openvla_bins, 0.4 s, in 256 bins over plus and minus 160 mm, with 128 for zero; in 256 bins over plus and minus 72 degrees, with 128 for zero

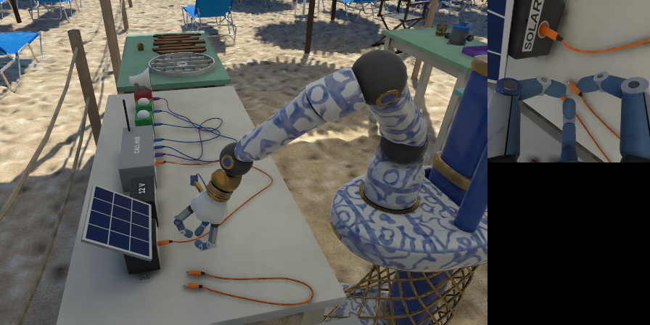R -126 189 899, -44 78 45, 89 32 32, 21, tips 0 -12 129, 18 11 134, -18 11 133. Base. Camera 735, 1 -84 -54

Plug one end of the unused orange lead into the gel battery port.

139 171 122 128 142 126 47 128 125 129 127 127 127 128 128 128 128 128 128
